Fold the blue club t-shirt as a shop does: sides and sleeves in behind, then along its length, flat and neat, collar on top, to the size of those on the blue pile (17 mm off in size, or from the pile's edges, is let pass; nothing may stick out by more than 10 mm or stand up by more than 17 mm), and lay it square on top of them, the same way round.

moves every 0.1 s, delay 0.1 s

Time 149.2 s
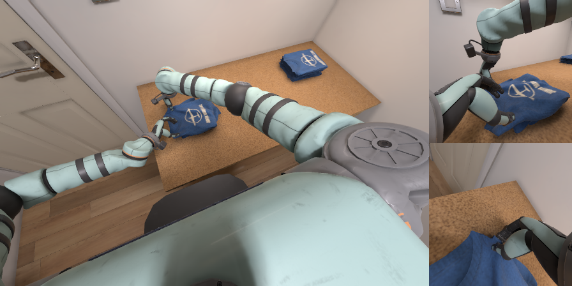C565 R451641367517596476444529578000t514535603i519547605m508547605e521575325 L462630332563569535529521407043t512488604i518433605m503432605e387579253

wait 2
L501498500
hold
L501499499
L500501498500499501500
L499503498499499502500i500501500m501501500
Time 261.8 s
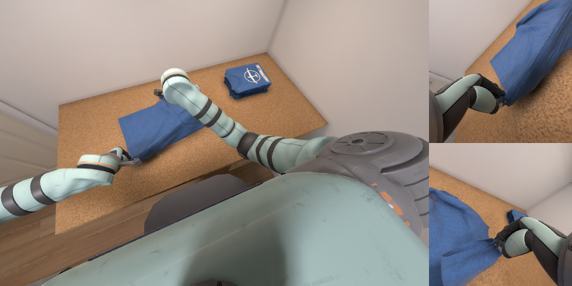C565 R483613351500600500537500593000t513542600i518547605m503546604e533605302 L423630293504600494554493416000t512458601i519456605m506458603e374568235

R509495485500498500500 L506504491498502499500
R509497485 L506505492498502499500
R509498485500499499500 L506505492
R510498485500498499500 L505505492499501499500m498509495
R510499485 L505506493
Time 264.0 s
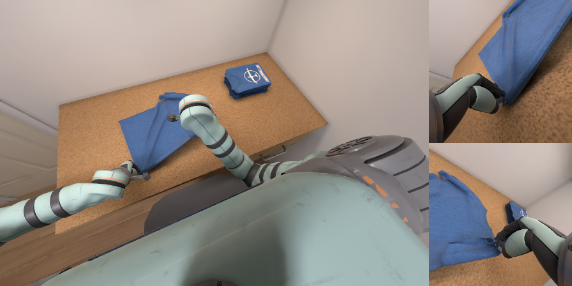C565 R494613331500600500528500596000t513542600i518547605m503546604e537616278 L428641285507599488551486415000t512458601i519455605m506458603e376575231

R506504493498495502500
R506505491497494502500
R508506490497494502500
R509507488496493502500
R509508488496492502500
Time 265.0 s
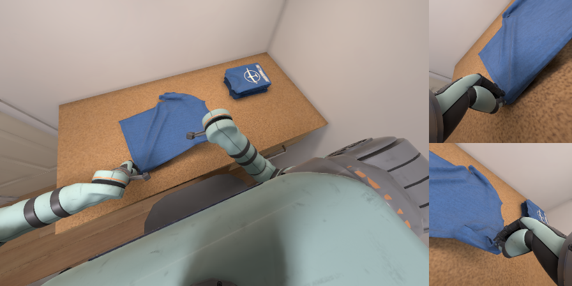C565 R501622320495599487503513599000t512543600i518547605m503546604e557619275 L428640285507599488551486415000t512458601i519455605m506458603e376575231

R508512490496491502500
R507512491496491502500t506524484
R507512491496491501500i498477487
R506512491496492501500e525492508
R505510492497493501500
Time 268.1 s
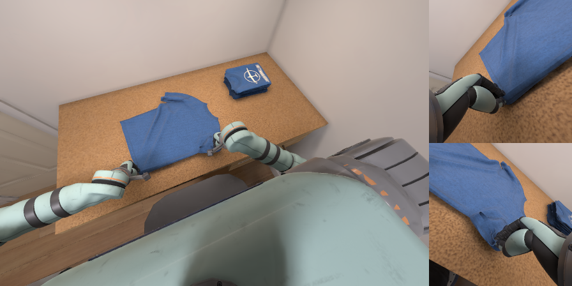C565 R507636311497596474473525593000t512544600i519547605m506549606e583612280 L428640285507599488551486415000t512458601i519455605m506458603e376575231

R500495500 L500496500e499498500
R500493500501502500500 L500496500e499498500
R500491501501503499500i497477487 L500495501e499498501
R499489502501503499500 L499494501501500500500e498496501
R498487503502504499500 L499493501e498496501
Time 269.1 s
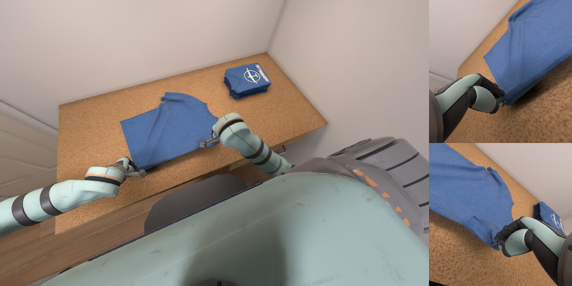C565 R505624315496598480486520597000t513544600i519547605m507549606e569617277 L427635287506599490552488415000t512458601i519455605m506458603e375572232

R494484510503506498500e468503496 L497492505501500500500
R493485511503506498500 L497492505501500501500
R493485513503507499500 L497492506
R492487513503507499500e468499497 L497493506501500500500
R492488514504506498500e470497500 L497494506501500500500
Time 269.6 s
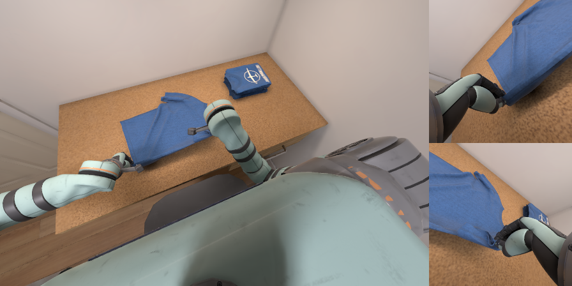C565 R501616322497599485499515599000t513544600i519547605m507549606e550619274 L425631290505599491552490415000t512458601i519455605m506458603e374569233

R492489514504506498500 L496494507501501501500
R491490515503506499500 L496494507
R491492516503506499500 L497495507501500501500
R491493517503507498500 L497496507
R491494517503507499500 L496497507501500501500
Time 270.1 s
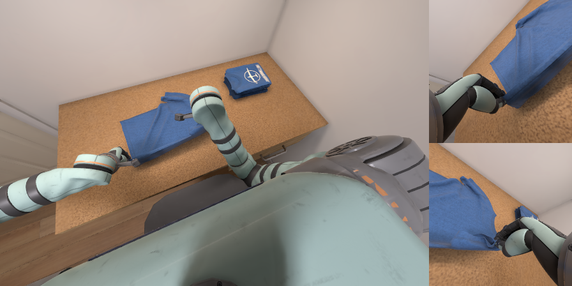C565 R495612331498600490511510599000t513544600i519547605m507549606e537616277 L422629294504600493551492415000t512458601i519455605m506458603e373567234

R491496516503505500500e497494520 L496497507
R491498517502504500500e500493523 L496497507501500501500
R491499518501504500500e500492523 L496498508
R491501517501504500500e501492522 L496499508502500500500
R491503517502504500500 L497500508
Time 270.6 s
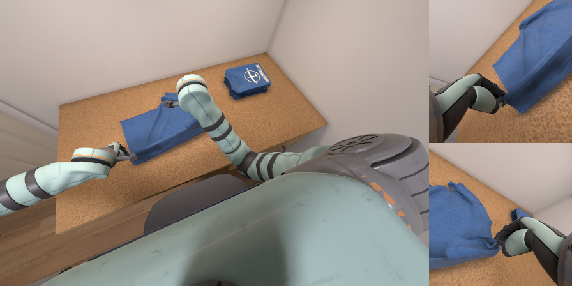C565 R489611341499600493520507598000t513544600i519546605m507549606e534612287 L419629299504600494551493415000t512458601i519455605m506458603e373566235

R491504516502504500500 L496501507501500501500
R491505516501504500500 L496501507
R492506516501504500500 L497501507501500501500
R492508515501504501500 L497502507
R492509514501504501500 L497503506501500501500
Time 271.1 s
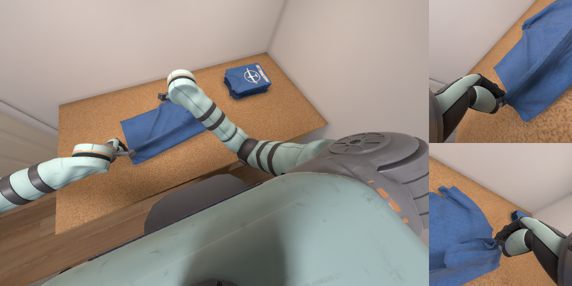C565 R484615350500600496528504596000t513544600i519546605m507549606e534608297 L417630303503600496551495414000t512458601i519455605m506458603e374566236

R493510513501504500500e503491518 L497504506
R494512513501504500500 L497504505501500501500
R494513512501504500500 L497504505502500501500
R494513511501504500500 L498505505
R494514509501504501500 L498506505
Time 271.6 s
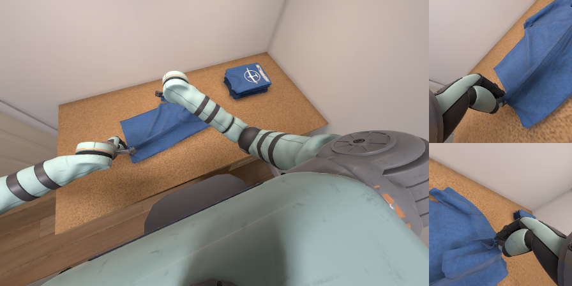C565 R479622358500600497535503593000t513544600i519547605m507549606e534603305 L414633306501600498551497414000t512458601i519455605m506458603e374568237

R496515509501504501500 L498506504501500500500
R497516507501504500500 L498506503501500501500
R497515506501504500500 L499506503501500501500
R498515504501503500500 L499505503
R499513503501503500500 L500505502501500501500e501501503
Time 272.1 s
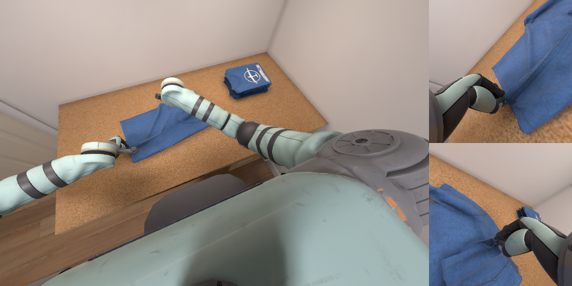C565 R476632362500600498542501591000t513544600i519547605m507549606e533600309 L413638309501600499552499414000t512458601i519455605m506458603e376570237

R499511502501503500500 L500504501
R500509502501502501500 L500503500501500500500
R500507501501502501500 L500502500
R501505500 L501501500t506473481
R501503499500501500500e500497504 L501501500
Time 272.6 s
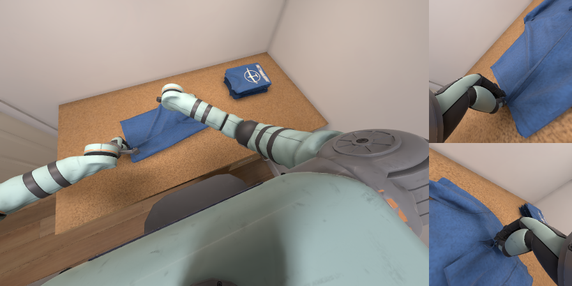C565 R475638364500600500546500589000t513544600i519547605m507549606e532600309 L412640310500600500551500414000t512458601i519455605m506459603e376571238

R501501499e500497504
R501499500
hold
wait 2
R502500498 L502499498
R502501497 L502500497
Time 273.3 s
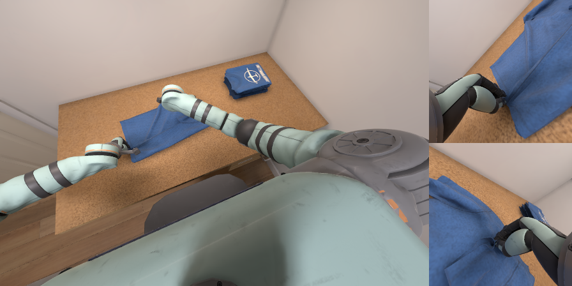C565 R475639364500600500547500588000t513544600i519547605m507549606e532599310 L412641310500600500551500414000t512458601i519455605m506459603e376571238

R503500497 L503500497
R503500496 L503499497
R503501496 L503499497
R502500497 L502500497t505474482
Rt503516490i497482491m497488493 L502499498t504481489i497518490m498506497
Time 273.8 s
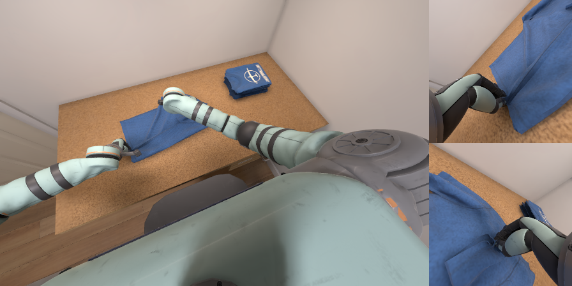C565 R476640362500600500547500588000t513544600i519547605m507549606e533600309 L413641308500600500552500414000t512458601i519455605m506459603e376572237

Rt501500500i498493497m497495497 Lt502498499i499506497m498499500
Rt500487504i498501500m497500499 Lt501511503i499497500m499493502
Rt501485504i499502500m498501499 Lt501514503i498495500m500492502
Rt502484505i499502500 Lt501515504
Lt501511502
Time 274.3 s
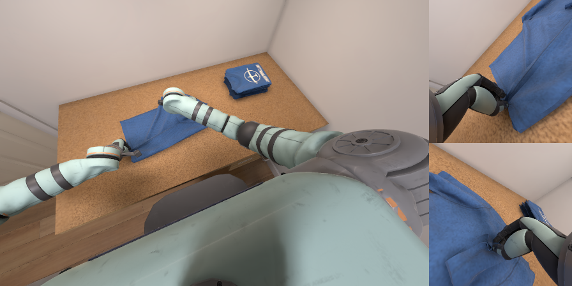C565 R476640362500600500547500588001t512535603i518548605m504549605e533600309 L413641308500600500551500414000t512465603i518451606m504454604e376572237

Rt500498501 Lt501507502m500498501
Rt500499499i500503500m500503500 Lt501508501i500497500m500495501
Lt500508501i500496500m500493501
Lt500507500i500496500
Lm500496500
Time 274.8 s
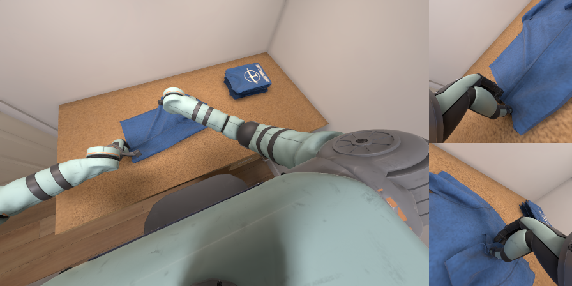C565 R476640362500600500547500588012t513527604i518552605m503551605e533600309 L413641308500600500551500414015t513476605i517447605m504448605e376572237

Rt500496500i500503500m500503500 Lt500505499i500498500m500498500
Ri500504500m500504500 Lt500505499i500498500m500498500
Lm500499500
Lt500502500
Lt500496499i500503499m500503499
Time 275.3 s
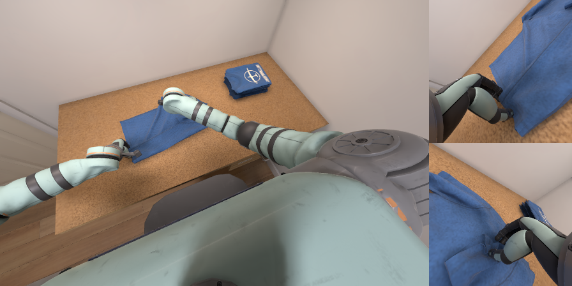C565 R476640362500600500547500588020t513523604i518556605m503556605e533600309 L413641308500600500551500414026t513482604i517444605m504444606e376572237

L501498499t501485497i500509497m500505498
Lt502476493i500514495m500508497
Lt502477492i500514495m500507497
R501497499t500498500i500501500m500501500 L501498500t502486495i500508497
R502492499 L501493499t501495498i499503499m500500501
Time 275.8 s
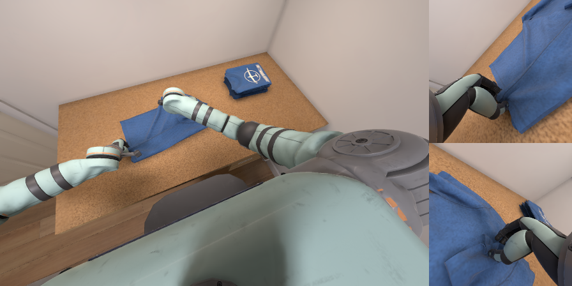C565 R476640362500600500547500588020t513523604i518556605m503556605e533600309 L413641308500600500551500414000t514466601i518453602m504452602e376572237

R502487499i500501500m500502500 L500487499t499505502i499495501m500494502
R501485499i500501500 L500485499t499513504i500490503m500490503
R501486500 L500487499t499515504i500489503m500491502
R501490500 L499491500t500510502i500493502
R501495501500499500500 L500495501i500498500
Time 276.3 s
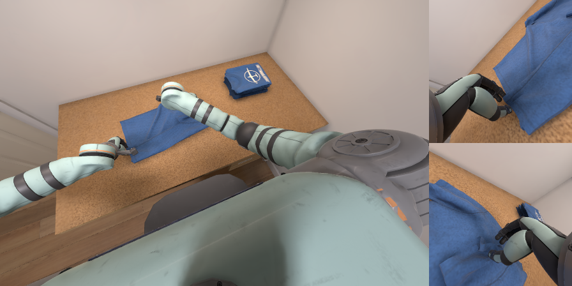C565 R477634362500600500547500588024t513522604i518558605m503558605e533601308 L413636308500600500551500414022t513477604i518443605m503443605e375569237

R500496502500497500500 L500497502t500501500
R500495503501496501500t500499500 L498496503
R500494505501495501500 L497495504
R499492507501493501500i500501500m500501500 L496494505501500501500i500499500
R499491509501492501500 L495493507
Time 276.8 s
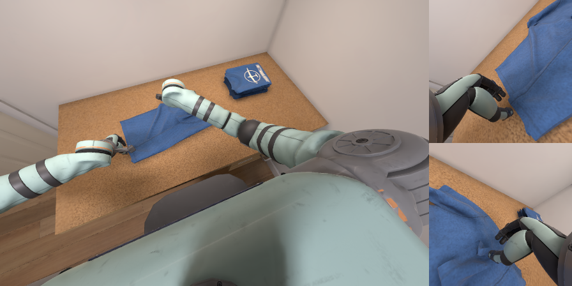C565 R476632364499600501540500592024t513521604i518558605m503558605e534600310 L411634310500600500551500414025t513480605i518442605m503442605e375568237

R499491509501491501500t500499500 L494492508t500501500m500499500
R499489511501489502500e512489516 L492492509
R498488513501487502500t500498500i500501500m500501500 L491491510501500501500i500499500m500499500
R497488514502487502500 L491490511t500501500m500499500
R497488514502487502500i500501500 L491491512t500501500i500499500m500499500
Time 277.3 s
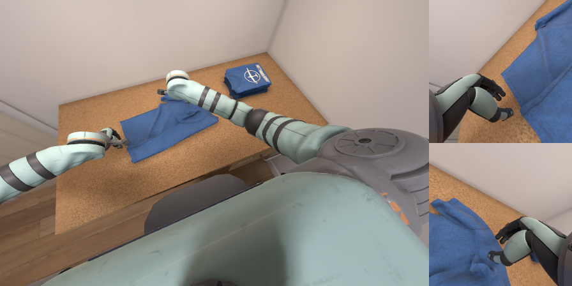C565 R474627371496600503520498598027t513520604i518559605m503559605e539595317 L406630315499600502551502414027t513480605i518441605m503441605e374565238

R496489514501486502500 L491492513
R495489514502485503500t500499500i500501500m500501500 L491492513501500500500t500501500i500499500m500499500e500493507
R495490515502485503500 L491493513501500501500
R494491515501486503500 L491493514501500501500t500501500m500499500
R492493515501485503500 L492494514501500501500
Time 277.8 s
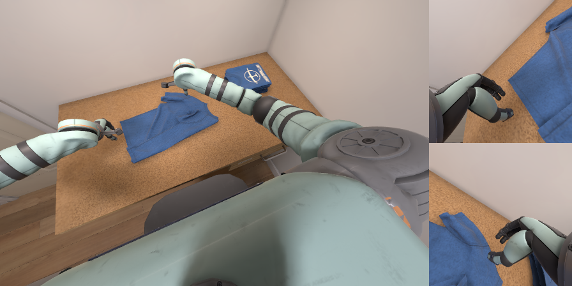C565 R471622380492600504493495600029t513519604i518560605m503561605e545588324 L401627323499600502551503414029t513481605i518440605m503440605e374562241

R491494515501485503500t500499501i500501500 L492496514502500501500t500501500i500499500
R491496514501486503500 L492497515
R490497514502486503500m500501500 L493498515501500501500t500501500m500499500
R490498514502485503500 L493498515
R490498514501486503500t500499500 L493498515502500501500
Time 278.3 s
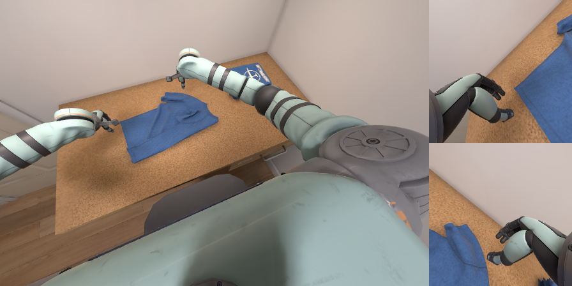C565 R465620388486599503466492594031t512517605i518561605m503561605e545582329 L396626331497600504551505414031t512482604i518439605m503439605e375562245

R489499513501487503500 L493499515
R490500512501487503500i500501500 L494500514t500501500
R491499511501488503500 L495500512501500501500
R492499509501490503500 L496500511
R493500507501492502500 L497500510
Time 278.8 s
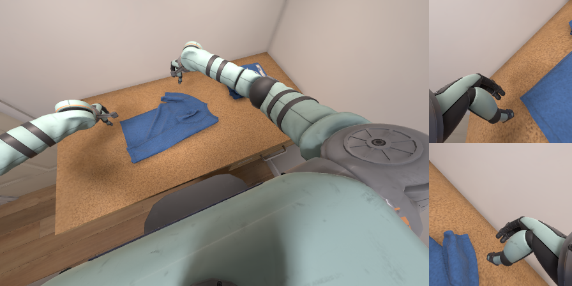C565 R458621395480598500445489582033t512517605i518562605m503562605e540576331 L392627339496600506551507415032t512483604i518439605m503438605e378563250

R494499506501493501500m500501500 L497499508501500500500i500499500
R496499505501494501500 L498499506
R497499503501496501500 L499499504501500501500e503499506
R499499501500497501500 L499499503
R499498500
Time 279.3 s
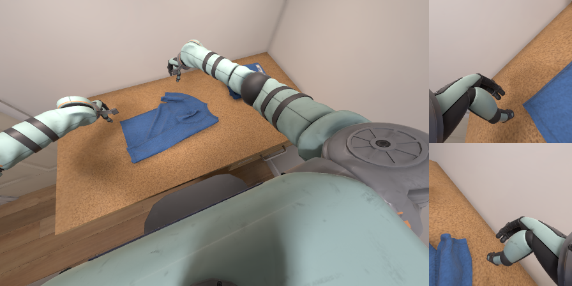C565 R455621399478598499436486576033t512517605i518562605m503562605e533572331 L390627344496600507551509415033t512483604i518438605m503438605e379564253

hold
hold
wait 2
R502498498
R502498497
hold
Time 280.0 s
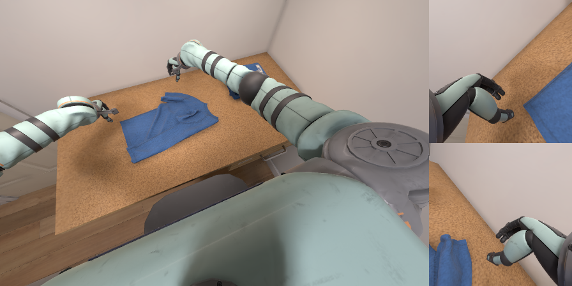C565 R455621399478598499435486575033t512517605i518562605m503563605e531572331 L390627344495600507551509415033t512483604i518438605m503438605e380564253

hold
hold
R503498496
R504498494t500501500i500499500m500499500
R506498491501500499500
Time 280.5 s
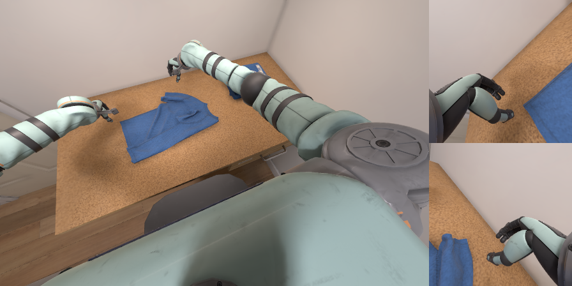C565 R455622398478598499435486575033t512517605i518562605m503563605e533572331 L390627344495600507551509415033t512483604i518438605m503438605e380564253

R509499487500501498500t500502500i500497500m500497500
R512500482500501497500t501506499i500497500e521506502
R514500478500501497500t500503500i500498500
R515500475500502496500t500506499i500497500m500498500
R516501474500502496500t501513497i499491498m501495499
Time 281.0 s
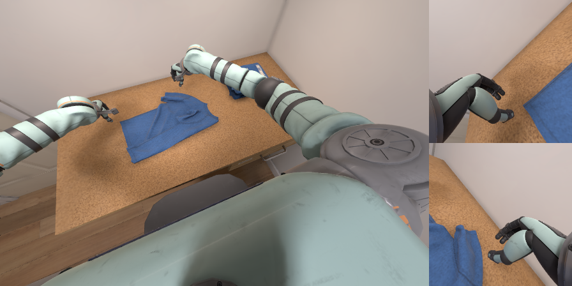C565 R461622389483598500436489576026t513521604i518559605m503560605e544577331 L390627344495600507551509415033t512483604i518438605m503438605e380564253

R517501474499501496500t500501500i500499500m500499500
R517501473499501496500t501509498i500494499m500496499
R516501473499502496500t499496501i500501501m500499500
R516501473499502495500t500503499i500497499m500498499
R516501474500502495500t501514495i500490497m500494498
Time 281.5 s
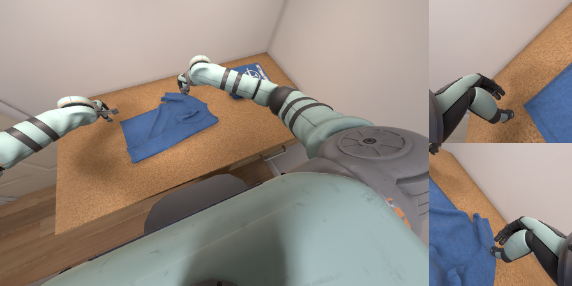C565 R470623375490600500439494579014t513528603i518553605m503555605e557582329 L390627344495600507551509415033t512483604i518438605m503438605e380564253

R516501474500501496500t500499501i500498501m500496501
R515501476499501496500
R514501478499501496500t500499501i500501500m500500501
R512501482500501497500t499498501i500501500m500499500
R509500486500501498500t500503499i500496499m500498499
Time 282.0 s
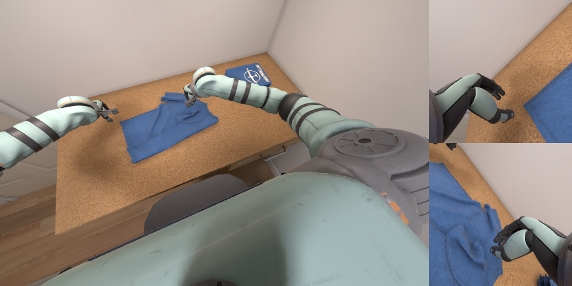C565 R478625362498600500440498580007t513531603i518549604m503551605e565585326 L390627344495600507551509415033t512483604i518438605m503438605e379564254

R506499490499501498500t499498501i500501501m500499500
R504499494t500504499i500498499m500498499
R502499497t500498501i500502501m500500501
hold
Rt500497501
hold
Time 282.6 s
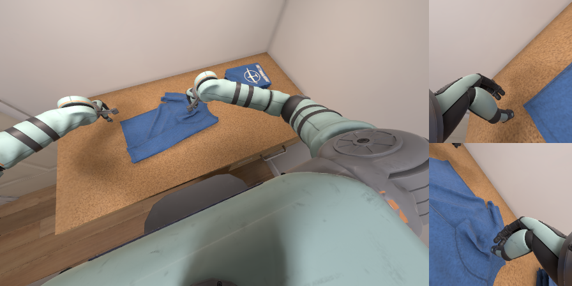C565 R480625359500600500441500581008t513530604i518550606m503550606e568586324 L390627344495600507551509415033t512483604i518438605m503438605e380564254

hold
hold
R500499499
R499499500
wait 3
R501500498501500500500
R501502496
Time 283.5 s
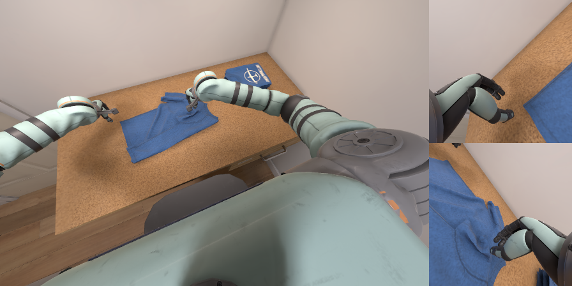C565 R480625359500600500441500581009t513529604i518550606m503550606e567586325 L390627344495600507551509415033t512483604i518438605m503438605e380564254

R501504494501501501500
R502507493501501501500i500499499m500499499
R502511491502502501500
R502512490503502502500t500501500i500499500e503508493
R502512490503502502500
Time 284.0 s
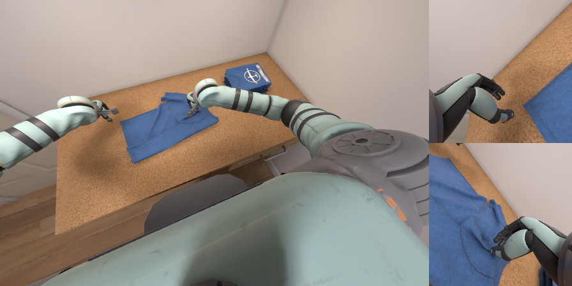C565 R480629356498600502443497582008t513529604i518549605m503549605e568589322 L390627344495600507551509415033t512483604i518438605m503438605e379564254

R502513492502502501500i500499500m500499500
R502512493502502501500t500504499i500498499
R502511494503502502500t500501500i500499500
R502511495503502502500t500504499i500497500
R501509495502502502500t500499500i500500501
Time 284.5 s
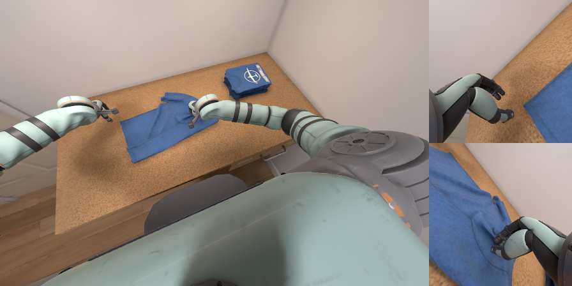C565 R481637352496600507446492584004t513532604i518548605m503548605e570594317 L390627344495600507551509415033t512483604i518438605m503438605e380564254

R501507496502501501500t500503499i500498499m500499500
R501506498502501501500t500498501i500501500
R501504499
Rt500494501i500505501m500504501
R499499501499500499500
